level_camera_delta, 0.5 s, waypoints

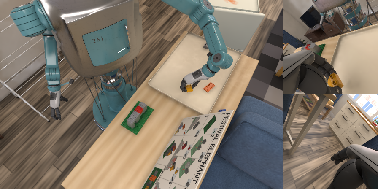R -483 963 488, 0 100 0, -17 0 -98, 96, tips 15 -12 123, 21 106 124, 4 106 125. L 219 818 528, 0 100 0, 97 0 24, 26, tips 16 -26 124, 23 -67 125, 6 -66 125. Base. Camera 1658, -2 86 51, 100 3 0

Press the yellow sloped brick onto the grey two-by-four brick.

R500500500t500500500i500500500m500500500 L343467405501556501485t503473490i499514496m499515494 B500500500
